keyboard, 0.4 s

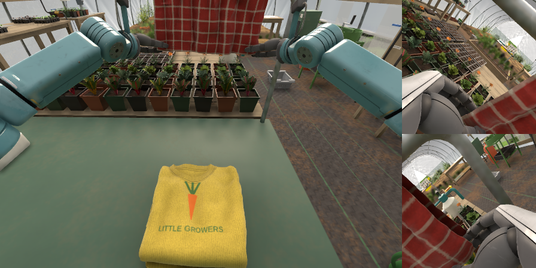R 169 150 603, -77 22 60, 64 26 72, 36, tips 15 21 124, 21 73 126, 4 73 125. L -132 141 618, 76 22 61, 65 -26 -71, 24, tips 15 -28 125, 21 -67 126, 4 -67 125. Base. Head 0 40. Camera 451, 0 64 77, 100 0 0

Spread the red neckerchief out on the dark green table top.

R> x15 thumb 0 4 0 index 0 -6 0 middle 0 -5 0 L> x16 thumb 0 -5 0 index 0 7 0 middle 0 5 0
